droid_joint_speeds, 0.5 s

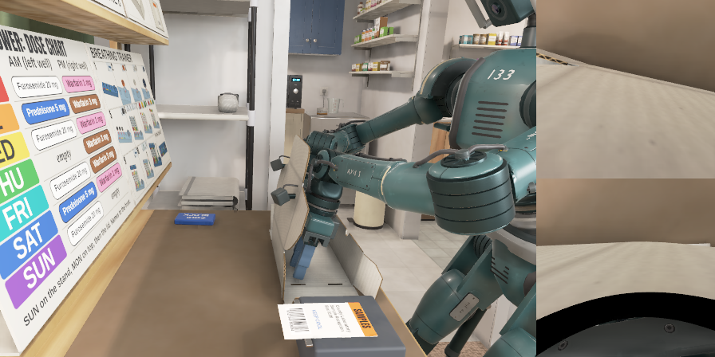R joints 53 38 -69 110 53 -74 57, 463 -79 44, 31 29 -91, 21 -95 -23, 0. L joints 71 26 -90 100 56 -81 77, 472 64 26, 27 0 -96, 0 -100 0, 40. Torso joints 379. Base. Camera 596 795 387, -8 -97 -24, -100 7 3

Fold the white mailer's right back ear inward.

[-0.01, -0.14, 0.00, -0.12, -0.12, 0.00, 0.17, 1.00, 0.00, 0.00, 0.00, 0.00, 0.00, 0.00, 0.00, 0.64, 0.000, 0.000, 0.000, 0.000]
